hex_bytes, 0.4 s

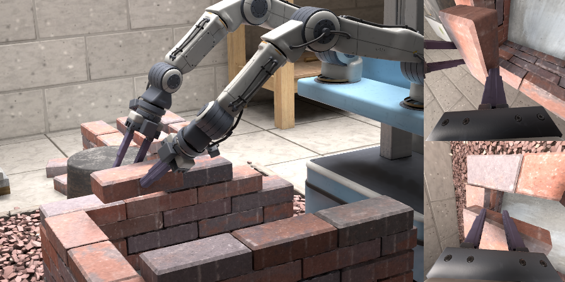R -236 541 1630, -45 87 -21, 77 50 40, 36. L -173 538 1522, -67 66 34, 34 68 -65, 0. Camera 891, -1 28 96, 100 4 0

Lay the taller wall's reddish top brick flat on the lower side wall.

AE58298758008008008FF8F0642A277FE81181CFB9
